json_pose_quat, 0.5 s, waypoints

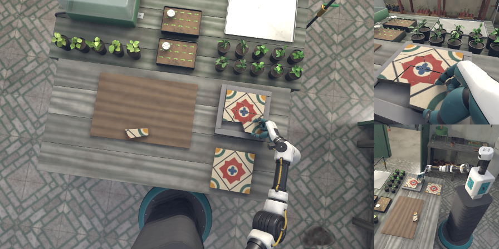R 460 -600 880, 30 52 -80, 88 -48 2, 32, tips 16 14 125, 15 77 125, 7 45 63, -10 43 56, -22 41 51. Base. Camera 465 -252 2042, 10 -3 -99, -32 -95 0
{"arm": {"position": [0.460, -0.600, 0.880], "rotation": [0.152, -0.815, -0.488, -0.274], "gripper": 0.032, "thumb": [0.016, 0.014, 0.125], "index": [0.015, 0.077, 0.125], "middle": [0.007, 0.045, 0.063], "ring": [-0.010, 0.043, 0.056], "little": [-0.022, 0.041, 0.051]}, "base": [0.000, 0.000, 0.000]}

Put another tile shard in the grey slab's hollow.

{"arm": {"position": [0.458, -0.599, 0.874], "rotation": [0.086, -0.797, -0.509, -0.313], "gripper": 0.018, "thumb": [0.016, 0.016, 0.125], "index": [0.015, 0.075, 0.125], "little": [-0.021, 0.040, 0.052]}}
